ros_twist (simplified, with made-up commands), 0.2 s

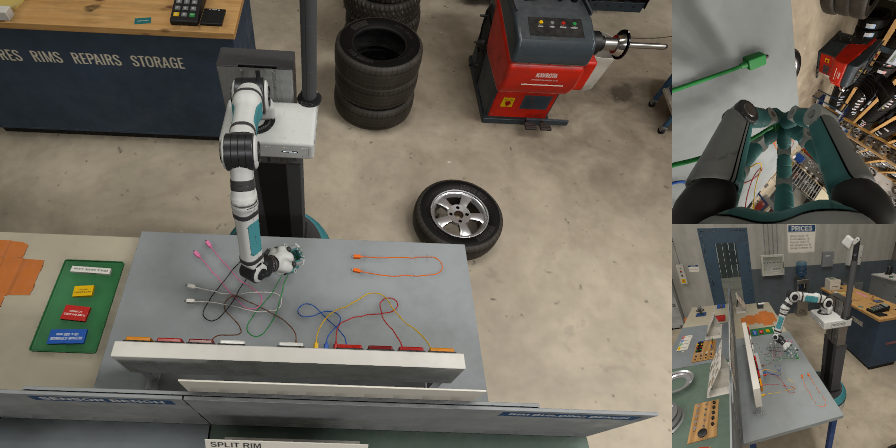R 420 173 937, -60 50 -63, -2 78 63, 6, tips 0 -16 145, 7 -5 141, 5 6 140, -5 7 141, -15 2 143. Base. Camera 1223 288 2393, -55 1 -84, -4 100 4

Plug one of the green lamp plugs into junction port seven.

twist: {linear: {x: 0.065, y: -0.014, z: 0.013}, angular: {x: 0.00, y: 0.02, z: -0.71}}
gripper: {position: 0.000}
thumb: {thumb_x: 0.000, thumb_y: 0.000, thumb_z: 0.000}
index: {index_x: 0.000, index_y: 0.000, index_z: 0.000}
middle: {middle_x: 0.000, middle_y: 0.000, middle_z: 0.000}
ring: {ring_x: 0.000, ring_y: 0.000, ring_z: 0.000}
little: {little_x: 0.000, little_y: 0.000, little_z: 0.000}
cmd_vel: {linear: {x: 0.000, y: 0.000}, angular: {z: 0.00}}
